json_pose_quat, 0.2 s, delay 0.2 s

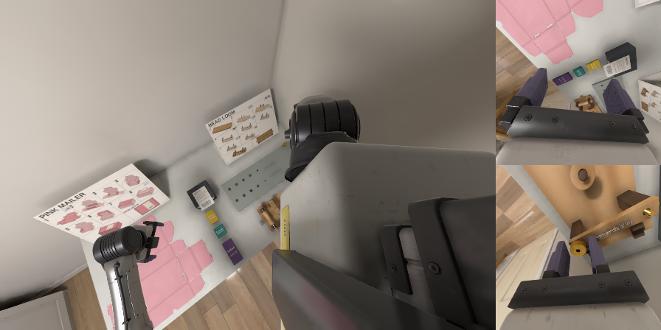R -180 -247 113, 0 0 -100, 31 -95 0, 34. L 497 4 328, 0 0 -100, 0 -100 0, 94. Base. Head -86 69. Camera 164 -56 976, 3 -36 -93, -100 -7 0
{"right": {"position": [-0.180, -0.247, 0.113], "rotation": [0.001, -0.988, -0.155, -0.002], "gripper": 0.034}, "left": {"position": [0.497, 0.004, 0.328], "rotation": [0.000, -1.000, 0.000, 0.000], "gripper": 0.094}, "base": [0.000, 0.000, 0.000], "head": [-1.502, 1.200]}

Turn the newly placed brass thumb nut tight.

{"right": {"position": [-0.180, -0.246, 0.112], "rotation": [-0.002, -0.833, -0.554, -0.001], "gripper": 0.000}}
